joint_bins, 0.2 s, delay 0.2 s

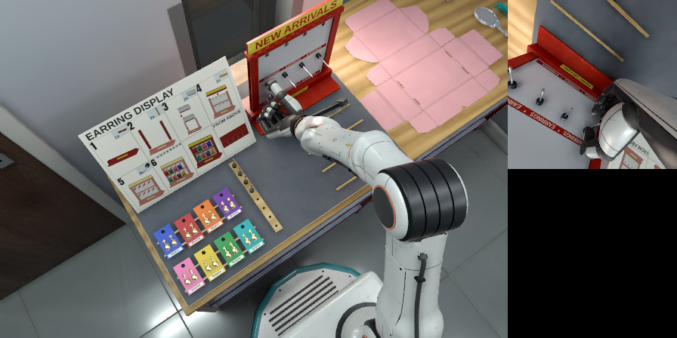R joints 20 31 116 129 25 24, 753 -183 131, 100 -1 -3, -3 0 -100, 21, tips 23 34 155, 25 90 157, 9 62 105, -14 57 94, -30 55 84. Torso joints 573. Base. Camera 259 200 1096, 30 -20 -93, -56 -83 0

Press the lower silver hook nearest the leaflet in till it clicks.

128 128 128 128 128 128 7 128 131 126 128 128 128 128 128 128 128 128 128 128 128 128 128 128 128 128
